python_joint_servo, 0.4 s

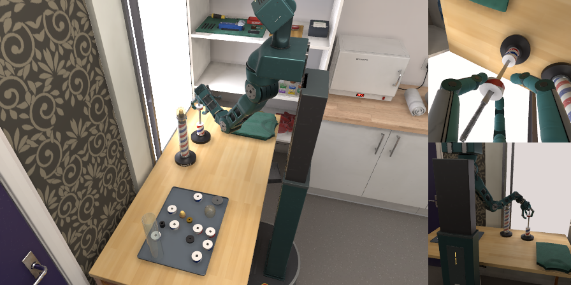R joints 39 28 81 -38 -68 -111, 486 -411 245, 30 -26 -92, 20 96 -21, 50, tips 0 -34 153, 27 16 152, -30 17 153. Torso joints 789. Base. Camera -56 1059 1271, 23 -73 -64, -96 -29 -1
arm.servo_j([0.681, 0.489, 1.417, -0.659, -1.189, -1.930])
arm.gripper.move(0.050)
arm.move_thumb(0.000, -0.034, 0.153)
arm.move_index(0.027, 0.016, 0.152)
arm.move_middle(-0.030, 0.017, 0.153)
torso.move(0.789)
base.move(0.000, 0.000, 0.000)

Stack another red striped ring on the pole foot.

arm.servo_j([0.682, 0.448, 1.211, -0.752, -0.970, -1.723])
arm.gripper.move(0.049)
arm.move_thumb(0.000, -0.033, 0.153)
arm.move_middle(-0.029, 0.016, 0.152)
base.move(0.000, 0.000, -0.001)
